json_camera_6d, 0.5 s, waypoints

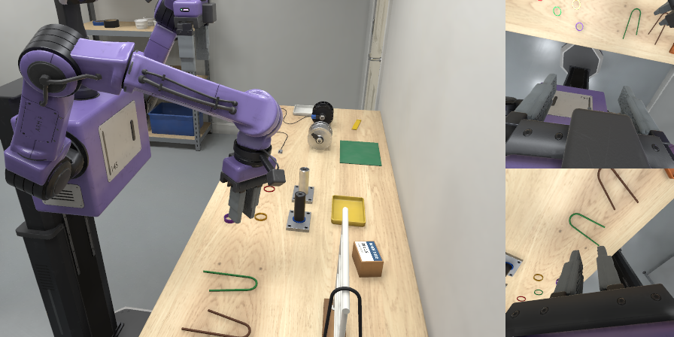R -21 87 849, -14 87 48, -76 22 -62, 24. L -122 -233 920, 1 89 46, -18 46 -87, 94. Camera 670, -1 -88 -47
{"right": {"position": [-0.021, 0.087, 0.849], "rotation": [0.636, 0.453, -0.624, -0.758, 0.215, -0.616], "gripper": 0.024}, "left": {"position": [-0.122, -0.233, 0.920], "rotation": [0.984, 0.076, -0.160, -0.178, 0.458, -0.871], "gripper": 0.094}}

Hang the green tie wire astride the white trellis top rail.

{"right": {"position": [-0.027, 0.180, 0.937], "rotation": [0.982, 0.085, -0.169, -0.189, 0.462, -0.867], "gripper": 0.024}, "left": {"position": [-0.122, -0.233, 0.920], "rotation": [0.984, 0.076, -0.160, -0.177, 0.458, -0.871], "gripper": 0.094}}
